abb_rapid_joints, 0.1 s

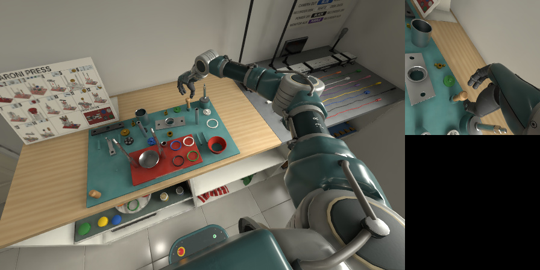R joints 74 39 -82 68 81 -46 -3, 703 -172 121, 0 0 -100, 87 50 0, 33, tips 15 23 124, 24 71 125, 7 71 125, -10 40 66, -21 40 60. Torso joints 729. Base. Camera 122 -30 639, 53 -20 -83, -36 -93 0
MoveAbsJ [74.3,39.4,-82.0,67.6,81.0,-46.2,-2.8], vmax, fine, tool0;
g_MoveTo 32.8;
Set_thumb [15.0,22.9,123.9];
Set_index [23.6,70.5,125.4];
Set_middle [6.6,70.9,125.1];
Set_ring [-9.6,40.1,66.3];
Set_little [-20.9,39.5,59.5];
Set_torso [729.0];
Set_base [0.0,0.0,0.0];

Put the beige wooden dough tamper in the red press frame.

MoveAbsJ [74.0,39.4,-82.0,67.5,80.9,-45.9,-2.8], vmax, fine, tool0;
g_MoveTo 33.0;
Set_thumb [15.0,22.6,123.8];
Set_index [23.6,70.1,125.4];
Set_middle [6.8,70.6,125.3];
Set_ring [-9.7,40.9,65.8];
Set_little [-20.7,39.5,59.5];
